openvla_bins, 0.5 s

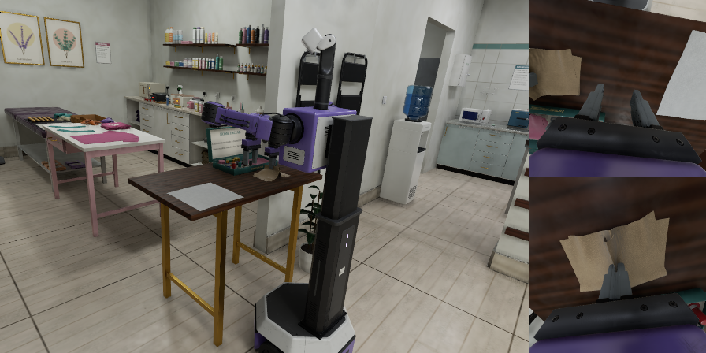R 41 -54 1888, -7 95 31, -73 16 -67, 3. L -77 -78 1704, -7 95 31, -72 17 -68, 49. Base. Camera 579, 7 -95 -31

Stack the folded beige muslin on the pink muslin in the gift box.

131 93 118 127 121 126 0 128 128 128 128 128 128 132 128 128 128
